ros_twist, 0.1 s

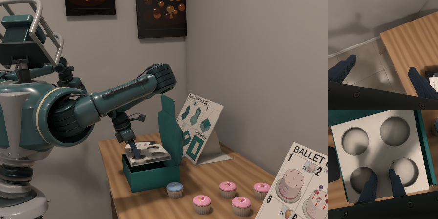R 385 -125 116, 30 -18 -94, -49 -87 1, 26. L 419 363 298, 44 19 -88, 42 -91 1, 110. Base. Camera -380 -1047 557, 70 68 -21, 69 -72 -5

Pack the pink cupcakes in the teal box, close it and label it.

right_twist: {linear: {x: 0.028, y: -0.019, z: -0.153}, angular: {x: 0.00, y: 0.00, z: 0.00}}
right_gripper: {position: 0.023}
left_twist: {linear: {x: 0.000, y: 0.000, z: 0.000}, angular: {x: 0.00, y: 0.00, z: 0.00}}
left_gripper: {position: 0.110}
cmd_vel: {linear: {x: 0.000, y: 0.000}, angular: {z: 0.00}}
